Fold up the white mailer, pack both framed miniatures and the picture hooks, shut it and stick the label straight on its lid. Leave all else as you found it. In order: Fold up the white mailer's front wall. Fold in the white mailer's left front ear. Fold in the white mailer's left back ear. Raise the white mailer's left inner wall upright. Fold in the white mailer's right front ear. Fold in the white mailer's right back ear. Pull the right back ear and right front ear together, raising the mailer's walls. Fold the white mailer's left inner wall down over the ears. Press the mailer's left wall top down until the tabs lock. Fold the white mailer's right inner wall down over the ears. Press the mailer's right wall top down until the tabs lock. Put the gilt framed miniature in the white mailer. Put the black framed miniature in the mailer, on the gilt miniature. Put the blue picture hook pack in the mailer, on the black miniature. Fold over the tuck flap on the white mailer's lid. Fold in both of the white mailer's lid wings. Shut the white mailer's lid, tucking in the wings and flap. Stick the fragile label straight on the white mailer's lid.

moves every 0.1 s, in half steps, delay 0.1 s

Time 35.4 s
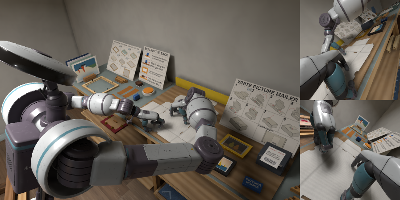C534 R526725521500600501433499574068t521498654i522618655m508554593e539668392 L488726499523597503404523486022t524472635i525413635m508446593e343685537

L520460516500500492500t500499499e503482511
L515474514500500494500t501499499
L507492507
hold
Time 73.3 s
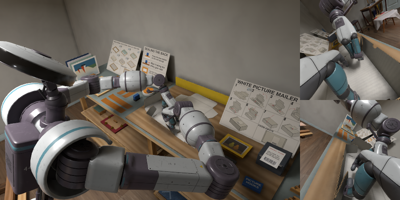C534 R506724504496599510456489589016t526534630i525587635m508554593e545667366 L514726528501600499435501576073t521506653i522381655m509445582e389663545

R538490505500508503500t500499501 Lt501490502
R564480502504520504500t499498502 Lt501491501i500506501
R562488495509530505500t499497502 Lm500500501
R556476483510534504500t499497502 Lm500500502
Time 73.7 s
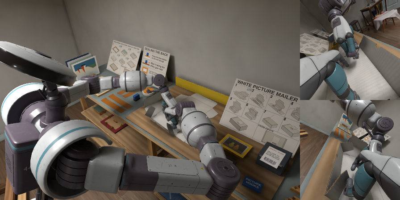C534 R515720503495599514468485594018t525532632i525587635m508554593e545666360 L514726527501600499435501576073t521506652i521381654m509445580e389663545

R551450474511536502500 Lt500493502i500504501m500501503
R548432465510536501500 Lm500501504
R548428463510534501500e504472428 Lt500494501i500503500m500501504
R534450477507524501500e502478453 Lt500492501i500504501m500500503
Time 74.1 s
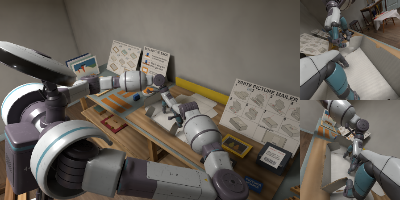C534 R524706495498597523493477597020t525530633i525587635m508554593e546662345 L514726527501600499435501576072t521506653i521381654m509446585e389663545

R518482495 Lt501489501i501508501m500500501
Lt501488502m500499497
Lt501490502i501507501m500500496
Lt501491502i500505501m500500497
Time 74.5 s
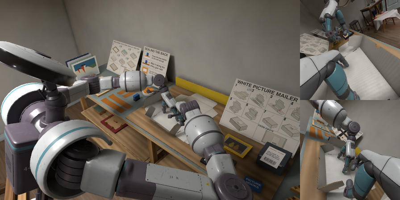C534 R526703494499597524497476597020t525530633i525587635m508554593e546661343 L514726528501600499435501576073t521506652i522381654m509445583e389663545

Lt501493501
R503506508 Li500504501m500500502
R505508513 Lm500500503
Lm500500504
Lt500494501i500503500m500500503
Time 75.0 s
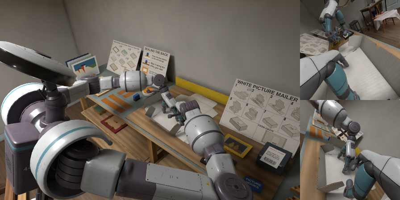C534 R526703495499597524497476597020t525530633i525587635m508554593e546661343 L514726528501600499435501576072t521506652i521381655m509446585e389663545

R505508507 Lt500495501m500500503
Li500503500
Li500502501m500500502
R530506509 Lm500500502
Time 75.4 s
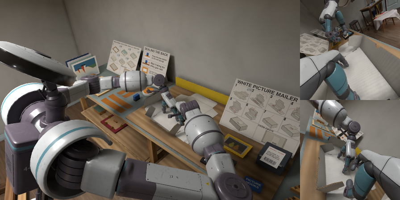C534 R526704495499597524497476597020t525530633i525587635m508554593e546661343 L514726527501600500435501576073t521506652i521381654m509446588e389663545

R570506510
R598512511499494501500
R601522514499486501500 Lt501496501m500500501
R586532519497476500500
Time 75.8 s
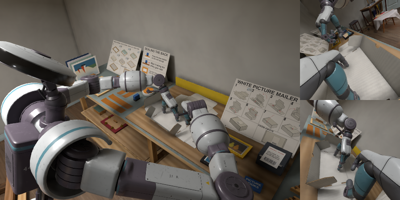C534 R540705495498597524494476597020t525530633i525587635m508554593e547659344 L514726528502600500435501576072t521506652i521381655m509446590e389663545

R566538523499470499500
R551540525499466499500 Lt500494501i500502500
R542542525497464500500 Li500503500m500500499
R541540524497464500500e494518563
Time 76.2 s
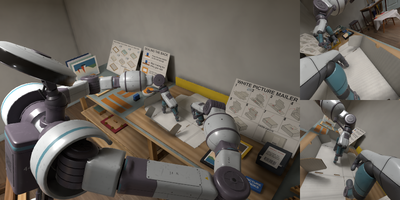C534 R552711499494597522472477593020t525530633i525587635m508554593e546663354 L514726528501600499435501576072t521506652i521381654m509446590e389663545

R539542522497466500500e494516565
R538544524499466499500e492516571 Li500503501
R536548523497466500500 Lt500495501
R531548520497474500500 Lt501495501
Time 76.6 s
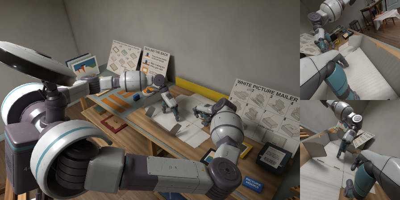C534 R559719502489597519450477583020t525530633i525587635m508554593e544667369 L514726528501600500435501576072t521506652i521381654m509446590e389663545

R519550515496486499500 Li500502500m500500501
R509550511
R505546507499500499500
R499536510
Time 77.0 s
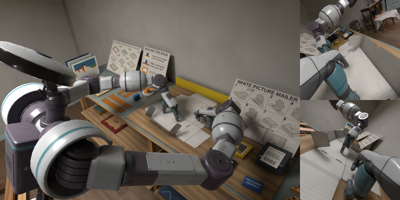C534 R561727504487598517442479578020t525530633i525587635m508554593e542671376 L514726528501600500435501576072t521506652i521381654m509446590e389663545

R494520519
R488514525
R486514528t499499501 Lm500500501
R487510526
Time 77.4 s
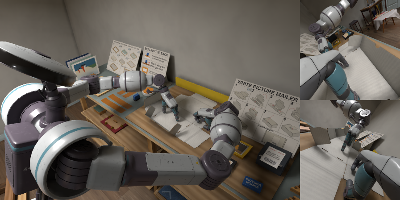C534 R560729505488598517442479579021t525529633i525587635m508554593e541671377 L514726527502600500435501576073t521506652i521381654m509446591e389663545

R490504523e500496508
R490496520t500503499e502492504
R491484519t500504498e503490503
R485470525t500506497e503488506
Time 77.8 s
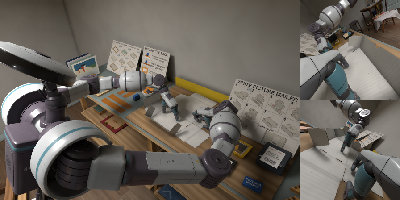C534 R559727507488598517442480579025t523525636i525587635m508554593e542669378 L514726528502600499435502576073t522508652i521382654m509446591e389663545

R479460532t501507496e506484511
R469460545t502509496e502484521
R457470558t502510496e497488533
R451490569t502510497e492496541
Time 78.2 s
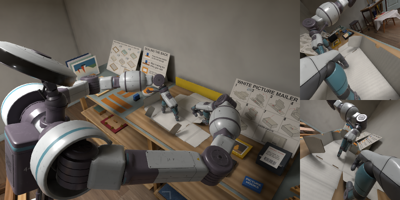C534 R556717511488598517442479579023t522527632i525587635m508554593e543665381 L514726528502600499434502576074t522509652i520384654m509446591e389663544

R448512572t503508500e486506547
R453534566t503503503e484516547
R459546560t503497505e481520545 Lt500494501
R468542552t501497502e480518539
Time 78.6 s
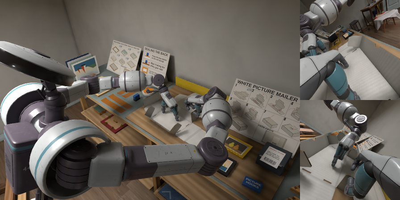C534 R545717524488598516442480579014t525536631i525587635m508554593e540666391 L514726528502600499434502575073t522507652i520382654m509446591e389663545

R472548545t500496502e480520536
R480554536t499496501
R490552526t499496501
R503520508t499497501
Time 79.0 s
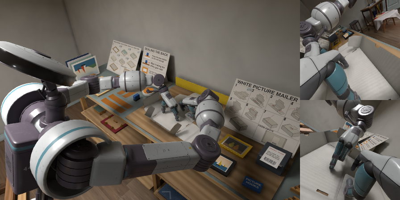C534 R539726531487598517442479579019t525531633i525587635m508554593e536670397 L514726528502600499434502575074t522508652i520382654m509446591e389663545

R516478488
R530452473
R542442460t499499501e529468456
R546446453t499500500e528466452
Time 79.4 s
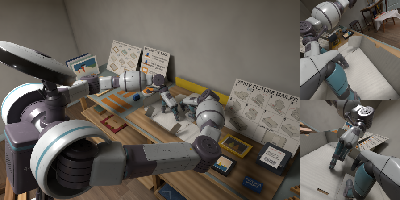C534 R542719527488598517442479579021t525529634i525587635m508554593e540667391 L514726528502600499434502575074t522508652i521383654m509446591e389663545

R549444450
R538456464
R521482486
hold
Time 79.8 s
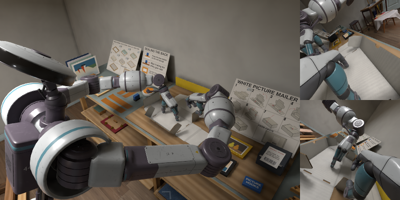C534 R550708517488598518442479579021t524529634i525587635m508554592e543662383 L514726528502600499434502575074t522508652i520383654m509446591e389663545

hold
hold
hold
hold
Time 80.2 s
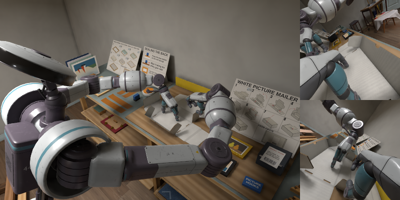C534 R550708517488598517442479579021t524529634i525587635m508554593e543662383 L514726528502600499434502575074t522508652i521383654m509446591e389663545

R506510505
hold
hold
hold
R509506508493510510500t500498499i499502500 L497524503
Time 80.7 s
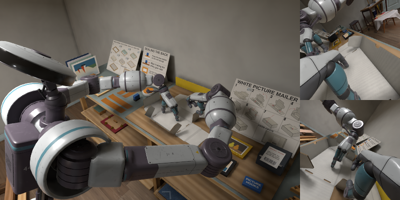C534 R550708517488598517442479579021t524529634i525587635m508554593e543662383 L514726528502600499434502575074t522508652i521383654m509446591e389663545

R512504511488522519500t500494500i499506501 L494496497
R510500512485528522500t497491506i498509506 L485484472491498495500
R506494508487528520500t498490512i497510512 L472480445i500499500m500500502e454498509
R501492501487528520500t498492513i498507512 L469506445496498496500
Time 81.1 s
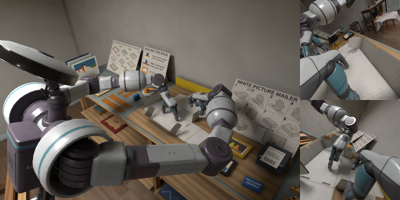C534 R552708519477597512457479588032t522522637i523595639m508554593e544661384 L513724525502600496434504575068t521503653i521383654m509446591e384663546

R503496500487528523500t498495509i498504508 L479532464497498497500m500500501
R507502504487528523500t499498504e503492500 L491554483
R510506509485528522500t500500501i500500501 L499558499
R510504509485528522500 L497560503t502497501
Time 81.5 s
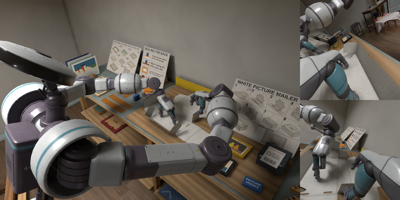C534 R552705519464593508479483596042t521515649i521601650m508554593e544659384 L509726517503600497433504574072t520506652i521382654m509446593e382664546

R507508510487528523500t501500500
R509506511487528523500 Lt503494502
R512504511485526522500t500499500 L495554506t503494502i501501501
R512502511485526522500 Lt504493502
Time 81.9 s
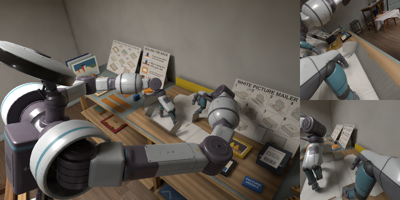C534 R552704520451587508501491600042t522515649i522601650m508554593e544659384 L509726517501600500433501574072t519505653i521381654m509446593e383663546

R512502511485528522500 Li501502501
R510502509485528522500 Lt504493501
R510500509487528520500e508486488 Lt505492501
R509502511487528520500 Li502503500
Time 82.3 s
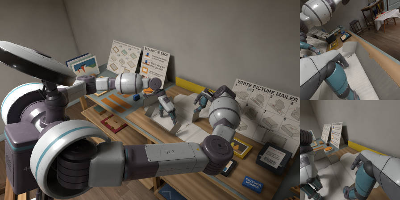C534 R553703521439579510521504598042t521515649i522601650m508554593e545658383 L509726518501600500433501574071t520505653i521380655m509446593e383664546

R510502509485528522500
R509502511485528522500 Lt505491502
R509502508485528522500 Lt505490502i501505501
R509502508487528523500 Lt505490502
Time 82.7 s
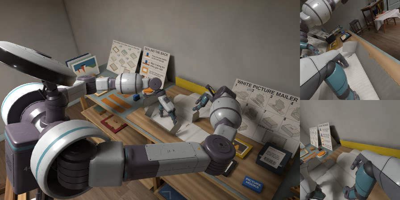C534 R554702522430570516539518590042t521515649i522601650m508554593e546656381 L509726518501600500433501574072t520505653i521380654m509446593e383664546

R509504508488524519500 Lt505489502i501506501
R506504508493514510500 Lt506489502
R505504507497504503500 Lt506488502
Li501507502
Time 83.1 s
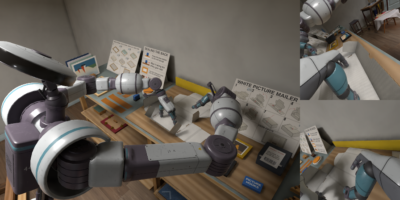C534 R555701522425563522549528583042t521515649i522601650m508554593e546655380 L509726518501600500433501574072t521505653i521380654m509446593e383664546

Lt506487502
L503506506500500500500i501508502
Lt506487503
R504504504 Lt501497501i501510502
